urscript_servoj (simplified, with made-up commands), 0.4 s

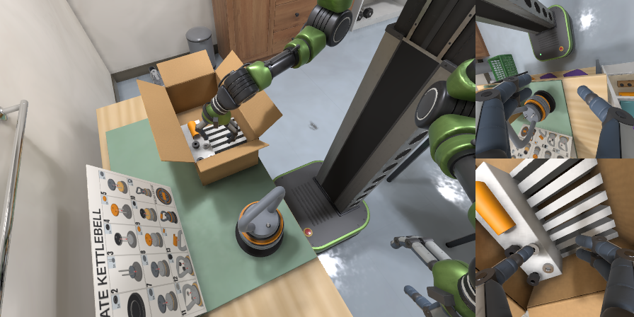R joints -15 -10 99 -33 -55 -130, 469 -172 146, 9 -3 -100, -91 40 -9, 62, tips 0 -40 140, 12 38 140, -12 39 141. L joints 46 -14 125 -6 -97 -157, 264 390 263, -15 -40 -90, 30 85 -43, 70, tips 0 44 145, 12 -43 147, -12 -43 147. Torso joints 780. Base. Camera 575 333 776, -18 -52 -83, -92 40 -5
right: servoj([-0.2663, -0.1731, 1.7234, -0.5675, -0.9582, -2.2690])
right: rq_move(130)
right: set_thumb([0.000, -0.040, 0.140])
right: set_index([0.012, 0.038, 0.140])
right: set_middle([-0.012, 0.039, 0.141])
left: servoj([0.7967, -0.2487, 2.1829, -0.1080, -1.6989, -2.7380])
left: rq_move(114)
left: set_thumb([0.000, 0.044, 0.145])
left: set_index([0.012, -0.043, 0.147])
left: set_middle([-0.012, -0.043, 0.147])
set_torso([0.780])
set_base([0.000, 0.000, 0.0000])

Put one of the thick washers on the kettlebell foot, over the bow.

right: servoj([-0.2900, -0.0885, 1.6478, -0.6768, -1.1564, -1.9891])
right: rq_move(173)
right: set_thumb([0.000, -0.028, 0.130])
right: set_index([0.012, 0.027, 0.131])
right: set_middle([-0.012, 0.028, 0.132])
left: rq_move(113)
left: set_thumb([0.000, 0.044, 0.146])
set_base([0.000, 0.000, -0.0002])
